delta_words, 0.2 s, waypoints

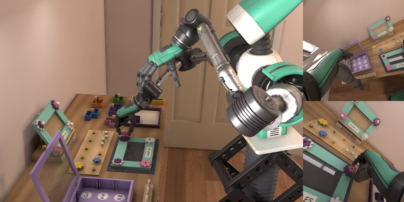R -93 770 1389, -3 100 -1, -100 -3 7, 11, tips 15 29 125, 15 66 125, 7 45 64, -10 43 57, -22 42 52. L 34 429 1083, 0 100 0, 99 0 15, 96, tips 15 12 123, 21 -106 124, 4 -106 125, -13 -107 122, -28 -104 102. Camera 1617, 1 41 91, 100 -2 0

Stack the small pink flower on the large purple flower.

R down 7 ccw 1 close 11t501507499i501493499m500500501r500500500l500500500 L left 1 tipaway 0
